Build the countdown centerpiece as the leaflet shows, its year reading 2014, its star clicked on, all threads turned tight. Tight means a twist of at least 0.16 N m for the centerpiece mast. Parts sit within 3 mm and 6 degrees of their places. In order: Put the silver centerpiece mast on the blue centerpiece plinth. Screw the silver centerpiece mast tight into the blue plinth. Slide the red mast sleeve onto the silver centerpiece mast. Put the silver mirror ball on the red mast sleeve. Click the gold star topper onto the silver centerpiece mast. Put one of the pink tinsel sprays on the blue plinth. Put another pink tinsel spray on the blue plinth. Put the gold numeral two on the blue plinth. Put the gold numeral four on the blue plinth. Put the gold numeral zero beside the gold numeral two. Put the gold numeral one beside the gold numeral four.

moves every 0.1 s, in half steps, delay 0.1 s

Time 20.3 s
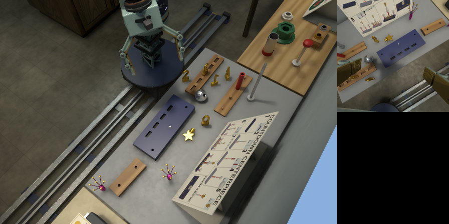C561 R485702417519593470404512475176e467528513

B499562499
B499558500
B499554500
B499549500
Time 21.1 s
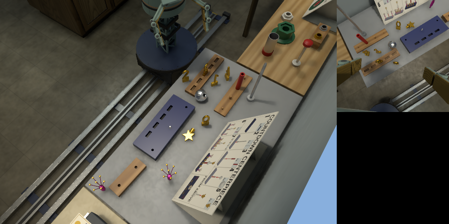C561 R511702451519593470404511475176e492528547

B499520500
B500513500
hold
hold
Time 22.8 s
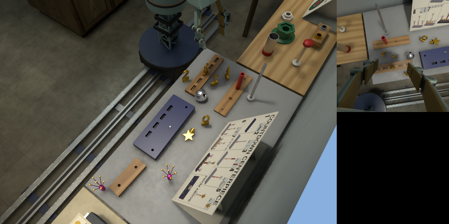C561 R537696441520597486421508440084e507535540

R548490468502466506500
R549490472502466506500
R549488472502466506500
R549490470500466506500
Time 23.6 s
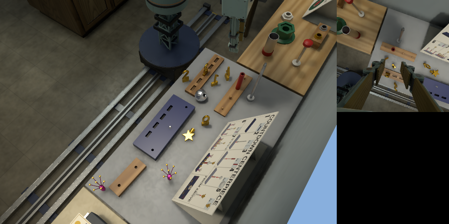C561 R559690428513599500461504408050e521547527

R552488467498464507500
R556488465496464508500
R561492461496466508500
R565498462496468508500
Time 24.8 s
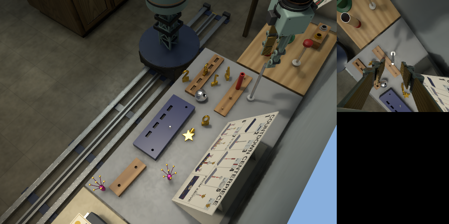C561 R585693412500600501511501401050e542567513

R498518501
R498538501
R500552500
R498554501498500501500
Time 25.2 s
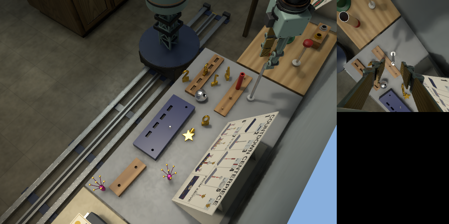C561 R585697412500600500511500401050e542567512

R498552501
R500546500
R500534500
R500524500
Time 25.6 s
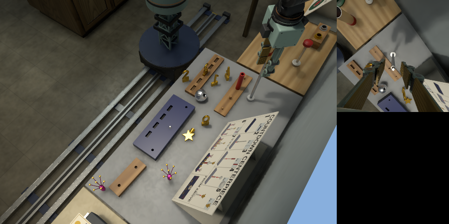C561 R585709412500600500511500401050e544572509

R500514500
R500506500
hold
hold
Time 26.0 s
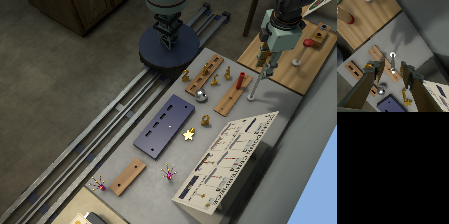C561 R585712412500600500511500401050e544572509

hold
R500500500499500498460
R500500500499500498460
R500500500500500500460
R502500499500500500460
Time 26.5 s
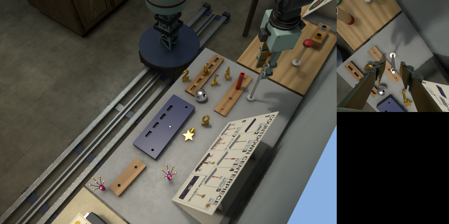C561 R585711412500600499511499401040e544572509

hold
hold
R500500500
hold
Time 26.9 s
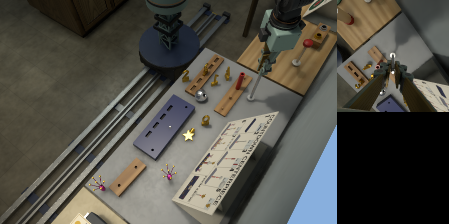C561 R585711412500600499511499401011e544572509

hold
R497474499
R490446497500496500500
R476418492500482500500
R462410484500470500500
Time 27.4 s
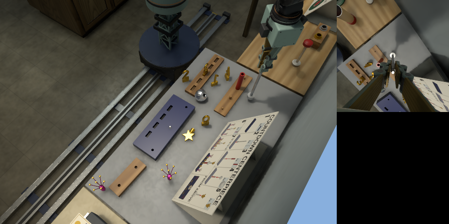C561 R583704412500600499514499401011e543570511

R443412478503460501500
R428424470503454501500
R413446465502450499500
R403464460500448500500
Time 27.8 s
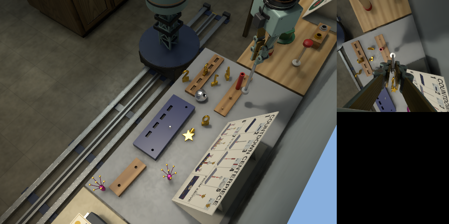C561 R571686406501600500544499410011e535564513

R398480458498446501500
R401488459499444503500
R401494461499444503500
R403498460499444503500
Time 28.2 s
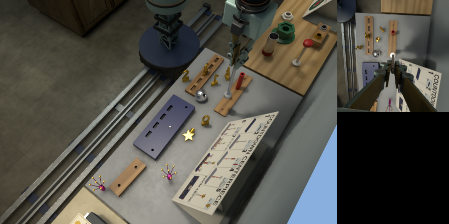C561 R549682397502600500577499436011e523565509

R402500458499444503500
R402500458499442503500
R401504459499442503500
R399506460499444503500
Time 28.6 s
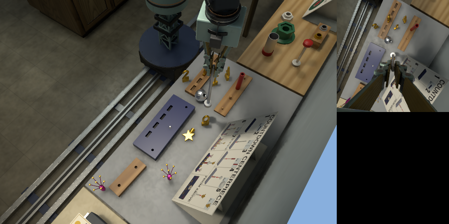C561 R528682389501600501597499475009e512569503

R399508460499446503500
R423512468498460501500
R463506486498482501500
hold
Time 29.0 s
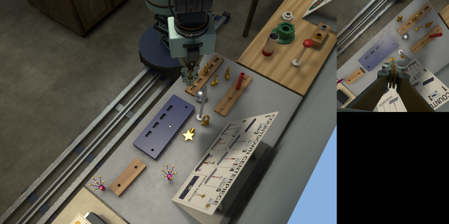C561 R509683381502600501600498509000e502576496

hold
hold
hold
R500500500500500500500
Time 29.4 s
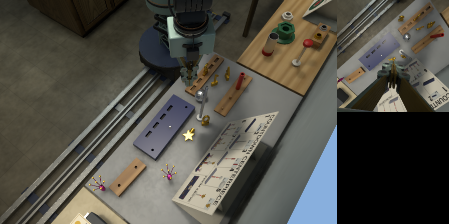C561 R510683381501600500600499509000e502575497

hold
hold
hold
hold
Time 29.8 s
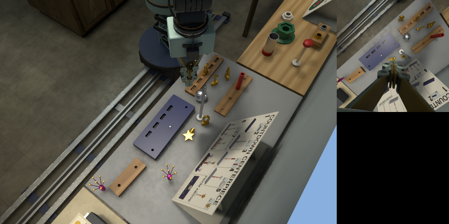C561 R510683381501600501600499509000e502576496

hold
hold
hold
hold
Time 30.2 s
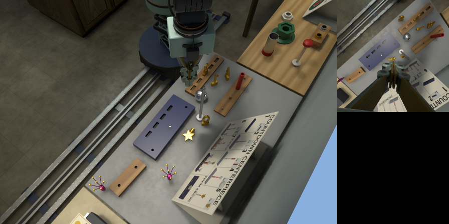C561 R510683381501600501600499509000e502576496

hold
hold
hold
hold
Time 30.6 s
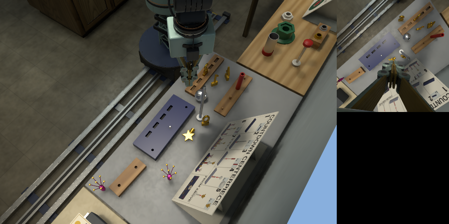C561 R510683381501600501600499509000e502576496

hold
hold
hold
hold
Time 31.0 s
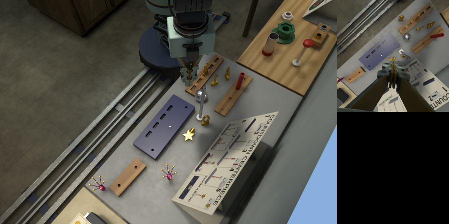C561 R510683381501600501600499509000e502576496

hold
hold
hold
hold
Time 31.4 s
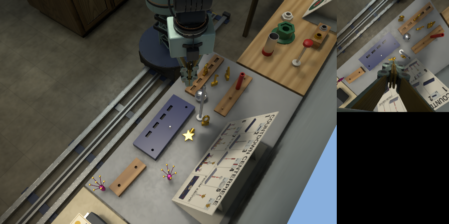C561 R510683381501600501600499509000e502576496

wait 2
R513488506500496500540
R530478513500488500540
R555492523498476501540
R567520527499466503540
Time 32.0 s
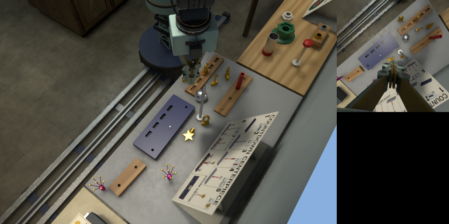C561 R513681383501600500599499513000e503574498

R559540523501468502540
R537548514501478502500
R517546507500488500500
R508536504
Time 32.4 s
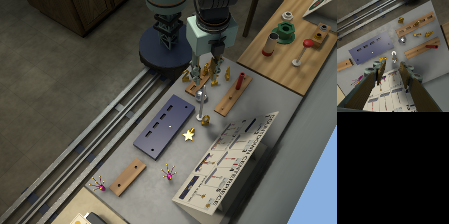C561 R524688387499600500594501534049e510572500

R501518502
hold
hold
hold
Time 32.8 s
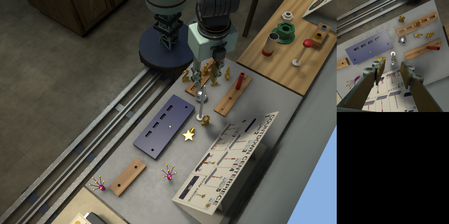C561 R525693388500600500593500536049e511573499

R499520498
R499540498
R501554497499500498500
R500552500
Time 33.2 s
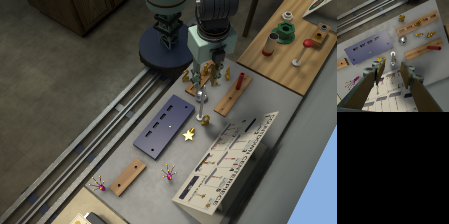C561 R525697387500600500593500535049e511574498

R500550500
R500546500
R501534502
R500522500
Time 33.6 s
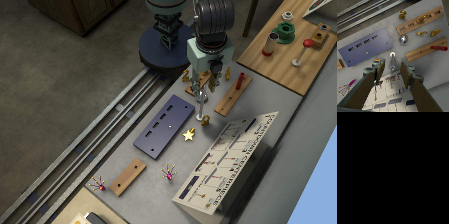C561 R525709388500600500593500535049e511578495

R502514499
R500508500
hold
hold
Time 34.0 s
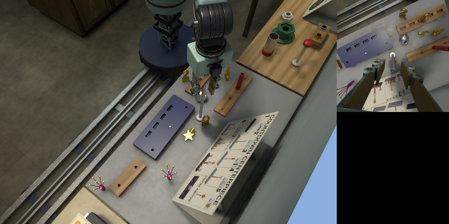C561 R525711387500600500593500535049e511579495

hold
R500500500500500500460
R500500500500500500460
R500500500500500500460
hold
R500500500500500500462
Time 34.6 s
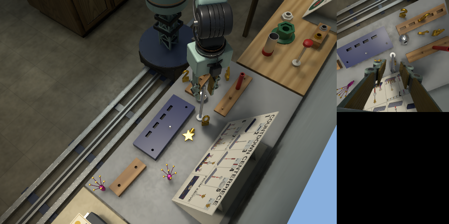C561 R525711387501600500593500535037e511579495

hold
hold
hold
hold
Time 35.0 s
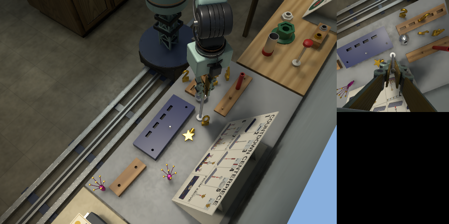C561 R525711387501600500593500535011e511579495

hold
R495478498
R487458494500496500500
R466442487500484500500
R444446475500470500500
R428454470502460499500
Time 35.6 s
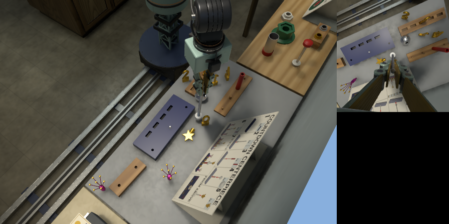C561 R522704386500600499591500540011e509577496

R420466465502454499500
R415476464500452500500
R415484464498456501500
R427496469498466501500
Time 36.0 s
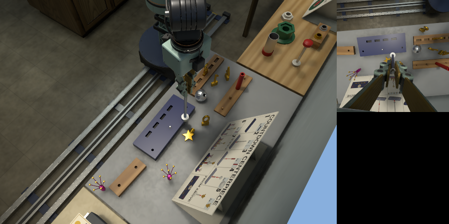C561 R505696379501600501573498568011e499581492

R442508474499476503500
R462522484
R480524492
R495516498
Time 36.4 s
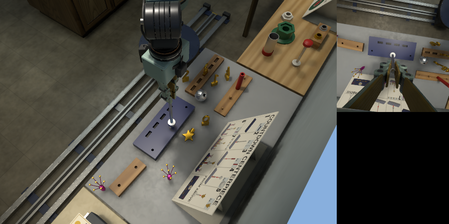C561 R492697374501600501559498581011e492588488

R500506500498500501500
hold
hold
hold
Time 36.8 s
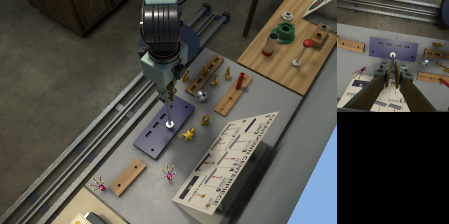C561 R492699373501600500559500580011e492587488

R500502500
R500504500
R502508499
R502508499
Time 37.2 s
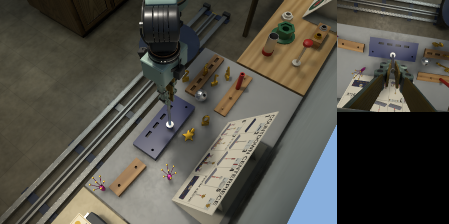C561 R492699373501600500559499580011e492588488

R500510500
R500512500
R500512500
hold
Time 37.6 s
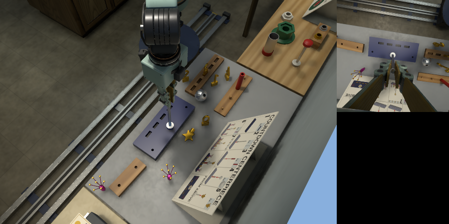C561 R492702373501600500559499580011e492588488

R500500500
hold
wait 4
R502500499500532500500
R502500499500566500500
